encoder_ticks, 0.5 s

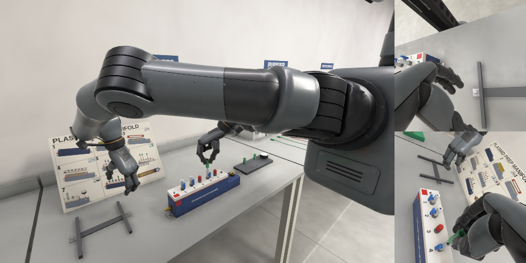R joints 60 21 -68 109 42 -66 38, 456 191 169, 0 3 -100, 53 85 3, 3, tips 16 38 123, 25 59 124, 6 56 124, -13 42 57. L joints 79 85 -110 65 -53 73 22, 527 516 132, 37 23 -90, 67 60 44, 72, tips 17 -2 124, 28 -91 125, 6 -91 125, -13 -41 67. Torso joints 727. Base. Camera -87 522 491, 84 -44 -30, -47 -88 -2
2735,2291,1272,3283,2527,1294,2483,3,16,38,123,25,59,124,6,56,124,-13,42,57,2951,3020,797,2783,1450,2880,2301,72,17,-2,124,28,-91,125,6,-91,125,-13,-41,67,727,0,0,2048

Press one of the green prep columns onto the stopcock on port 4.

2707,2301,1267,3285,2508,1328,2480,0,19,55,116,24,50,121,6,48,120,-13,42,57,2952,3021,797,2784,1449,2880,2302,72,17,-2,124,28,-91,125,6,-91,125,-13,-41,67,727,0,0,2048
